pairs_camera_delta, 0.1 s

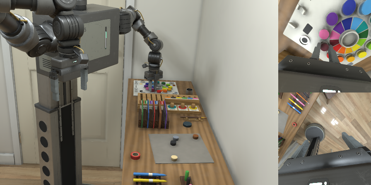R -222 -4 1073, -5 92 39, -59 29 -75, 110. L 86 -23 2117, -5 92 39, 86 -16 48, 26. Base. Camera 833, 5 -92 -39

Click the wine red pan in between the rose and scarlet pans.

R: position x=+2 y=-1 z=+1 rotation rx=-0.1 ry=+0.0 rz=+0.1 | L: position x=-1 y=+10 z=+4 rotation rx=-0.3 ry=-0.1 rz=+0.2 grip=-25 | base forward=+0 left=+0 turn_left=+0.0
